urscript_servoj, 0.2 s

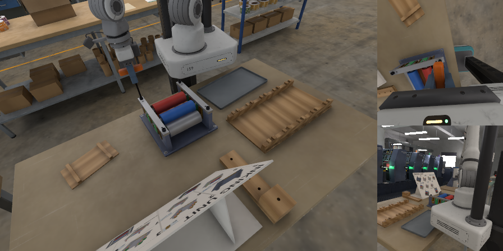R joints 53 11 133 0 37 37, 277 -285 199, -1 1 -100, -100 -1 1, 17. Torso joints 603. Base. Camera 893 -272 552, -66 17 -73, 35 93 -9
servoj([0.9197, 0.1888, 2.3233, -0.0003, 0.6400, 0.6379])
rq_move(215)
set_torso([0.603])
set_base([0.000, 0.000, 0.0000])

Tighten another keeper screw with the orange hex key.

servoj([0.9145, 0.1905, 2.3219, -0.0085, 0.6388, 0.1698])
rq_move(255)
